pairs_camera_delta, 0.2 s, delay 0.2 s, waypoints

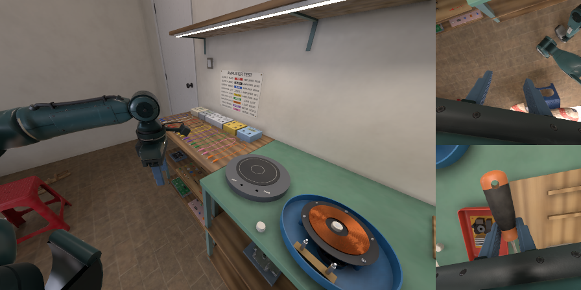R 639 230 283, -9 83 55, 74 -31 60, 26. L -171 88 445, -1 86 51, 17 51 -85, 55. Base. Camera 480, 0 -86 -51

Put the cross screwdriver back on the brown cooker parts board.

R: position x=+69 y=+32 z=-3 rotation rx=-3.1 ry=+5.8 rz=-2.7 grip=-26 | L: position x=+0 y=+0 z=+0 rotation rx=-0.1 ry=-0.1 rz=+0.2 | base forward=+0 left=-1 turn_left=+0.0
